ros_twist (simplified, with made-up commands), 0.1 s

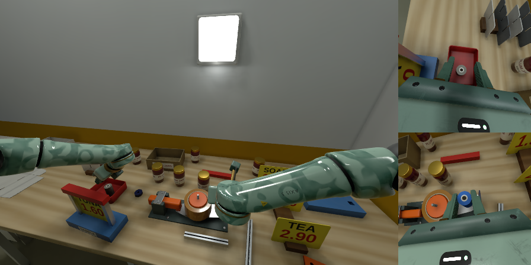R 550 -7 947, 72 6 -69, 9 -100 0, 28. L 561 504 929, 13 69 -72, 98 -18 1, 46. Base. Camera 177 17 1356, 89 16 -42, 18 -98 0

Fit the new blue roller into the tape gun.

right_twist: {linear: {x: -0.002, y: 0.000, z: -0.109}, angular: {x: 0.00, y: 0.00, z: 0.00}}
right_gripper: {position: 0.000}
left_twist: {linear: {x: 0.000, y: 0.000, z: 0.000}, angular: {x: 0.00, y: 0.00, z: 0.00}}
left_gripper: {position: 0.046}
cmd_vel: {linear: {x: 0.000, y: 0.000}, angular: {z: 0.00}}
